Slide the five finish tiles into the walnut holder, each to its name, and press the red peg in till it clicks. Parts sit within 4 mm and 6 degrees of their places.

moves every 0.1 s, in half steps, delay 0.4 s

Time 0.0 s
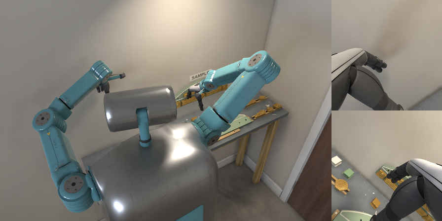C540 R531714513500600500449500586096t515488623i521606624m504606625e582624447 L421685496500600500551500414096t515512623i521394624m504394625e388660422

hold
B500497499
B500489495
B499479489
B498468484
B498459480
B498451477
B498445473
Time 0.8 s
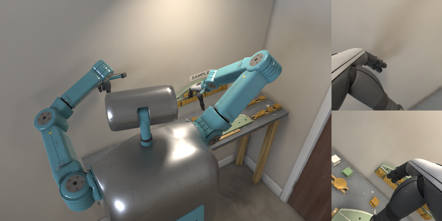C540 R534713513500600501450500587096t515488623i521606624m504606625e584624448 L424685498500600500550500413096t515512623i521394624m504394625e390660423

B497439470
B496436469
B496435468
B496435468
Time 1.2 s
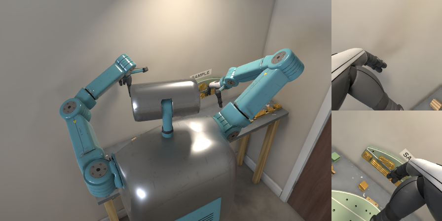C540 R560713519500600500456500590096t515488623i521606624m504606625e603624449 L449685510500600500544500410096t515512623i521394624m504394625e408660437

B497437469
B497440471
B497445473
B497452477
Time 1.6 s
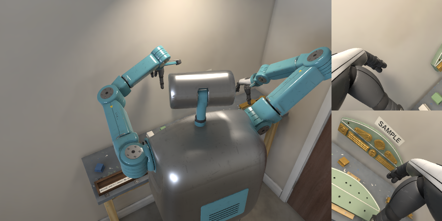C540 R600714523500600500465500594096t515488623i521606624m504606625e634624450 L489685526500600500535500406096t515512623i521394624m504394625e439660456

B498461481
B499470485
B499479489
B500490495
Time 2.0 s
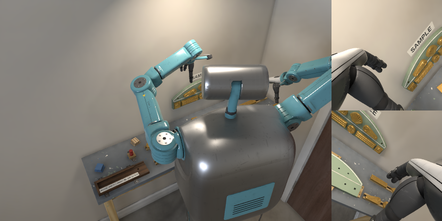C540 R636714524500600500473500596096t515488623i521606624m504606625e665624448 L525685537500600500527500404096t515512623i521394624m504394625e471660472

hold
hold
hold
hold
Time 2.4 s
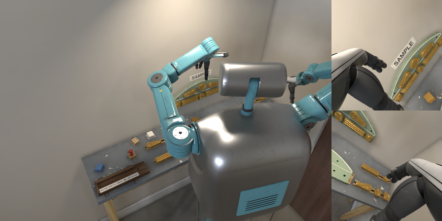C540 R653714524500600500477500597096t515488623i521606624m504606625e681624446 L543685541500600500523500403096t515512623i521394624m504394625e488660479

hold
hold
hold
hold
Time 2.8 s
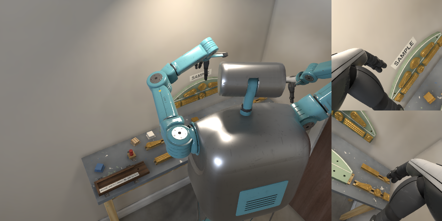C540 R652714524500600500477500597096t515488623i521606624m504606625e681624446 L541685540500600500523500403096t515512623i521394624m504394625e488660479

hold
Li501500500m501500500
Li502500500m502500500
Li502500500
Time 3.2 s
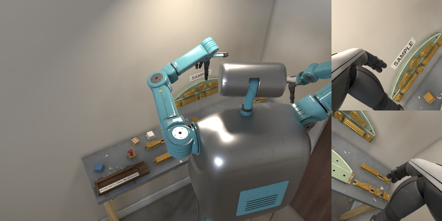C540 R652714524500600500477500597096t515488623i521606624m504606625e681624446 L542685540500600500523500403096t515512623i521394624m504394625e488660479

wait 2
Li501500500
hold
L498502499t500497501i500506501m500503500
L486512495500504500500t500492501i500512501m500509500
L471528492500510500500t500489501i500514501m500512500
L451546486500516500500t500488500i500512500m500512500
L435560480500520500500t500489500i500511500m500512500
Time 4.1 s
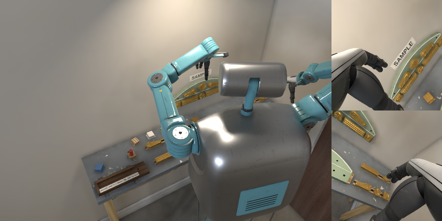C540 R652714524500600500477500597096t515488623i521606624m504606625e681624446 L542685540500600500523500403096t515512623i524395624m506394625e488660479

L422572475500524500500t500488500i500511500m500512500
L416580473498528499500t500486500i500510500m500512500
L414582472498528499500i500505500m500506500e407552434
L414582472500528500500t500496500i500503500m500505500e414544427
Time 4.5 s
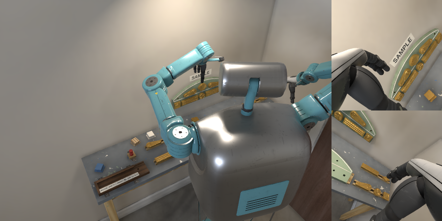C540 R652714524500600500477500597096t515488623i521606624m504606625e681624446 L536690539500600500516500401078t515501624i524410626m506406625e480665478

L412582471500528500500t500497500m500504500
L412582471498528499500t500494499i500505499m500504499
L413582473498526499500t500499500i500501500m500502500
L413584473500526500500t500495500i500503500m500503500
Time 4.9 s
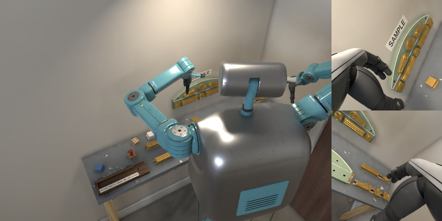C540 R652714524500600500477500597096t515488623i521606624m504606625e681624446 L519707533500600500497500400051t515486624i524421626m506419625e460677467

L414582472500528500500t500502500i500498500m501500500
L414582472500528500500
L413582473500528500500i500498500
L413582473499528502500
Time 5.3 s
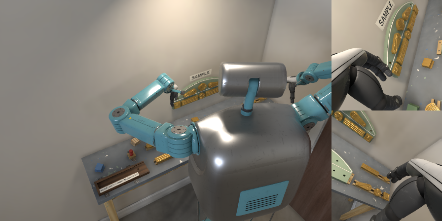C540 R652714524500600500477500597096t515488623i521606624m504606625e681624446 L500724527500600500476500403043t515482624i524425625m506423625e446685450

L413582473499528502500
L414582472500528500500
L412582471502528501500
L414580472502528501500
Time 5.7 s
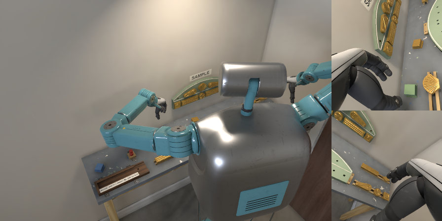C540 R652714524500600500477500597096t515488623i521606624m504606625e681624446 L482742522501600500457500410045t515483624i524423625m507423625e439690436

L422574475500526500500
L435564480500522500500
L452548485500516503500
L470530490500510503500e509508514
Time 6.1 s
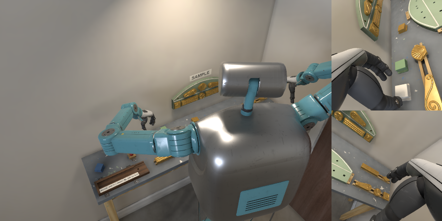C540 R652714524500600500477500597096t515488623i521606624m504606625e681624446 L463760516500600500440500420045t515483624i524423625m507423625e438695429

L486514495
L496502499500502500500
L500500500
hold
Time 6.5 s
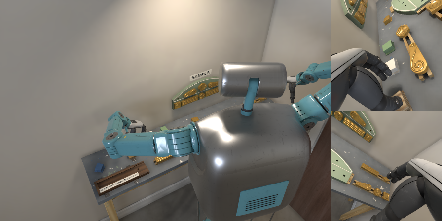C540 R652714524500600500477500597096t515488623i521606624m504606625e681624446 L449773511501600500428501431045t515483624i524423625m507423625e441701431

L499502502
L491512506
L485522511
L485526511499500502500
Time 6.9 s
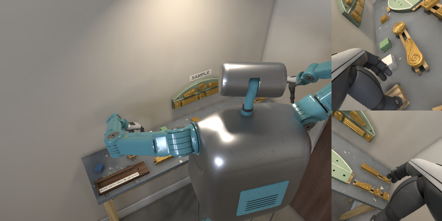C540 R652714524500600500477500597096t515488623i521606624m504606625e681624446 L447775511501600500426501432045t515483624i524423625m507423625e442701433

L489526509
L494522505
L498518503
L498510503
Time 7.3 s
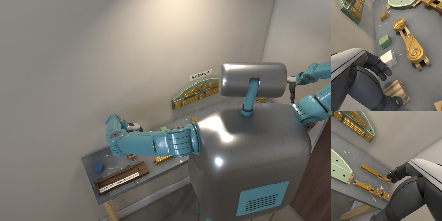C540 R652714524500600500477500597096t515488623i521606624m504606625e681624446 L445778512501600500426501432045t515483624i524423625m507423625e444703435

hold
hold
hold
hold
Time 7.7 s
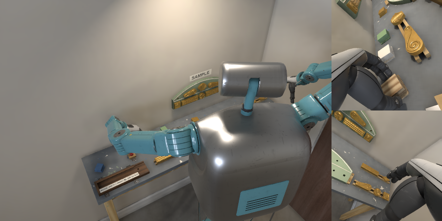C540 R652714524500600500477500597096t515488623i521606624m504606625e681624446 L443782513500600500426500432045t515483624i524423625m507423625e447706440

hold
L498500499
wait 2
L499500502
Lt500494500i500506500m500506500
Lt500490500i500511500m500510500
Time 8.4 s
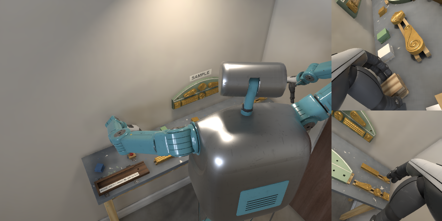C540 R652714524500600500477500597096t515488623i521606624m504606625e681624446 L443782513500600500426500432045t515483624i524423625m507423625e448706440

Lt500489499i500505499m499504499
Lt500500501i500501500m500501500
Lt501489498i499506499m499505499
Lt502475493i498515497m499514496
Lt504461483i498522493m499520492
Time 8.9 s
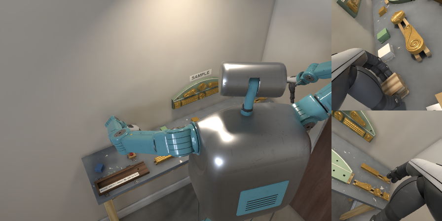C540 R652714524500600500477500597096t515488623i521606624m504606625e681624446 L443782514500600500426500432036t515479624i524428625m507428625e448706440

Lt504462484
L501488498t504463485m499519493
L502472497t504465486i497520494m499518493
L505460486501488498500t503468488i497518495m499517494
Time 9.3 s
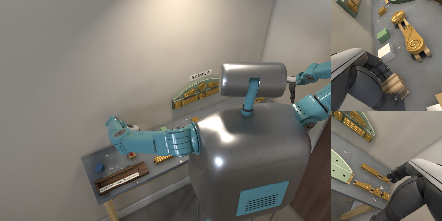C540 R652714524500600500477500597096t515488623i521606624m504606625e681624446 L443782514500600500426500432031t515476624i523430625m506430625e448706440

L514456468503472500500t503472490i498516496m500514495
L524460450504460498500t502477493i498513497m500512496
L532474436505450496500t502480494i499512497m500510497
L536486434504446495500t501482495i499511497
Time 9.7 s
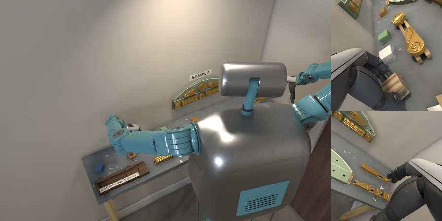C540 R652714524500600500477500597096t515488623i521606624m504606625e681624446 L443780513500600500426500432030t515475624i524431625m506431625e446704439

L531494441504452495500t501483495i499510497m500509497
L524498450505460496500
L519500454504464495500t502479494i498511497m499510496
L514502453504466495500t503474492i498514496m499513495
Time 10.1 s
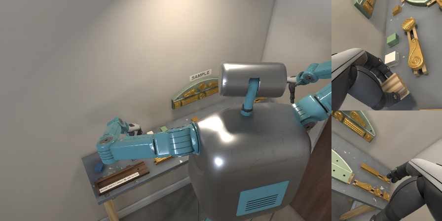C540 R652714523500600500477500597096t515488623i521606624m504606625e681624446 L447772504500600502448502415030t515476624i524431626m506431625e436696419

L510504453504464498500t503470491i498515496m499514495
L509504454503462500500t503469490i498516496m499515495e502494457
L506506448503458500500
L506512438504452501500t503471490
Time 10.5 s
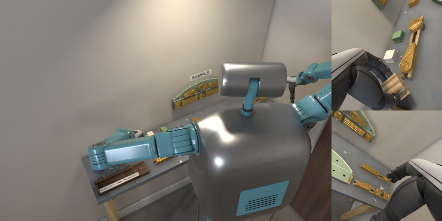C540 R652714524500600500477500597096t515488623i521606624m504606625e681624446 L452771492501600505477505403031t515477624i524431625m507431625e433688406

L507512433506450502500t502474492i499514496m500513496
L507514436506450502500t502476493i499513496m500511496
L506514445506456502500t502478494i499512497
L505512459504466501500t502479494i499511497m500510496
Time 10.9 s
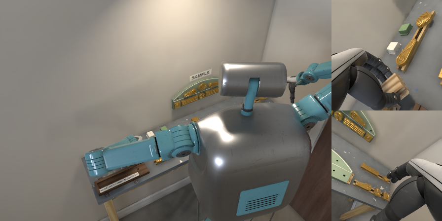C540 R652714524500600500477500597096t515488623i521606624m504606625e681624446 L454772482500600507504507400030t515476624i523431626m506431625e433686398

L503508472503478500500t502480495
Lt502481495i499510498m500509497
Lt502480495
Li498510497
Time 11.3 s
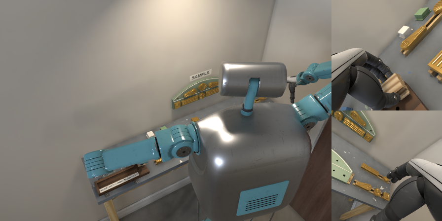C540 R652714524500600500477500597096t515488623i521606624m504606625e681624446 L455775469495599511538512408030t515476624i524431625m506431625e433685394

L500500500499500502500
hold
Lt502478494m499510497
L500502500t502476493i499512497m499511496
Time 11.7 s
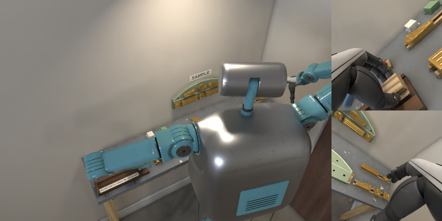C540 R652714524500600500477500597096t515488623i521606624m504606625e681624446 L456776465494599512547513413031t515477624i524431626m507431625e434686394

L502508501498498499500
L504512501498498496500t502475493
L503510500
L501506496
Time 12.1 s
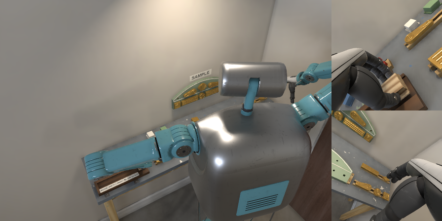C540 R652714524500600500477500597096t515488623i521606624m504606625e681624446 L456776465494599512547513413030t515477624i524431625m507431625e434686394

L500506493
L499510492492500497500
L497520498483500493500t502486495i499507498m499508497
L496522499478500489500t502488497i499505499m499507498
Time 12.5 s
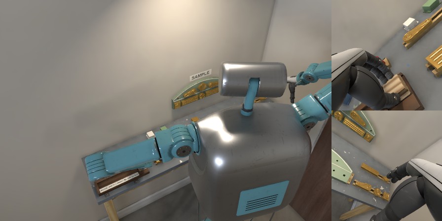C540 R652714524500600500477500597096t515488623i521606624m504606625e681623446 L456778465495599511548512413030t515476624i524432625m507431625e434688394

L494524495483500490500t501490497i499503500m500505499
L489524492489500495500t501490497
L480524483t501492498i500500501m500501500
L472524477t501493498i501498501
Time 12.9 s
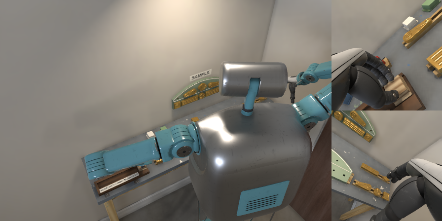C540 R652714523500600500477500597096t515488623i521606624m504606625e681623446 L456777465498600506548506413020t515471623i523437623m506434623e433686394

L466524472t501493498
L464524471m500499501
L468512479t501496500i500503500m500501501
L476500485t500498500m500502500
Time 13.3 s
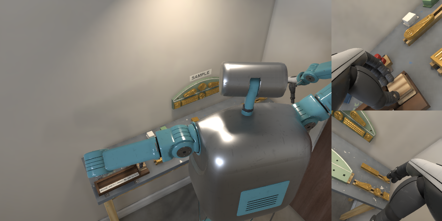C540 R652714523500600500477500597096t515488623i521606624m504606625e681624446 L453777465500600502548501413021t515473624i523439623m506436623e433684395

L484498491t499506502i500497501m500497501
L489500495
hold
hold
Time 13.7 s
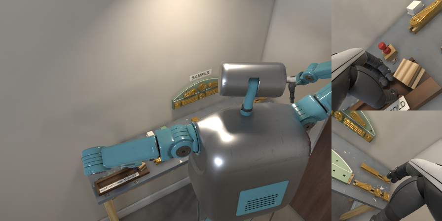C540 R652714524500600500477500597096t515488623i521606624m504606625e681624446 L446780460501600500548499413015t516466622i524437624m506436624e433680394

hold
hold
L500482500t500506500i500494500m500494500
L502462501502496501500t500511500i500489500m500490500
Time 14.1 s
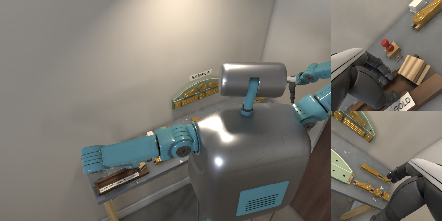C540 R652714524500600500477500597096t515488623i521606624m504606625e681623446 L444779459501600499548499412024t515472624i524434625m506433625e432678394

L512452504506484502500
L526454509508470503500
L533474512511460505500
L536498512512458507500
L529508508511466505500
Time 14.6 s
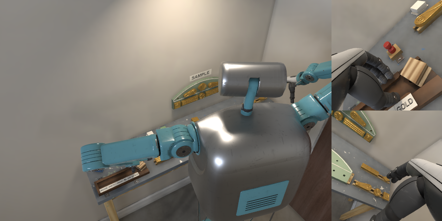C540 R652714524500600500477500597096t515488623i521606624m504606625e681623446 L444776459501600500549500413034t515477624i524428625m506428625e432674394

L520508507506478505500
L509504504503488502500
L503502502
hold
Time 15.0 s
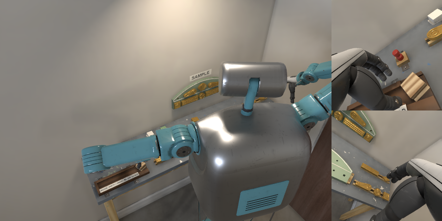C540 R652714524500600500477500597096t515488623i521606624m504606625e681624446 L451770461496600507570508429045t515483624i524423625m506423625e433680394

hold
L507512508
L512522514499500502500
L513528517
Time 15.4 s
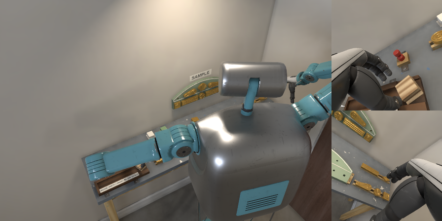C540 R652714524500600500477500597096t515488623i521606624m504606625e681624446 L453771462494599510577511438045t515483624i524423625m506423625e434688395

L509526511
L507524508
L504518505
L503510502
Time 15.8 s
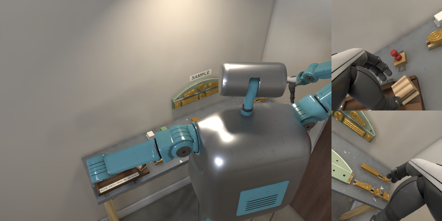C540 R652714524500600500477500597096t515488623i521606624m504606625e681624446 L454772463494599510577511438045t515483624i524423625m506423625e435693395

L502504501
hold
hold
Lt500497500i500502500m500502500
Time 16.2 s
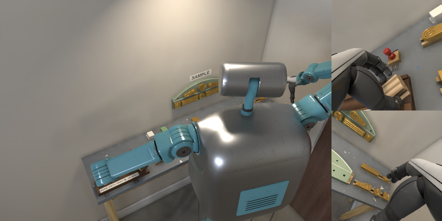C540 R652714524500600500477500597096t515488623i521606624m504606625e681624446 L456778466493599509577512438045t515483624i524423625m506423625e437699396

Lt500491500i500508500m500508500
Lt500496500i500501500m500501500
Lt501484497i499507499m500507498
Lt500502500i500503500m500503500
Li500501501m500499501
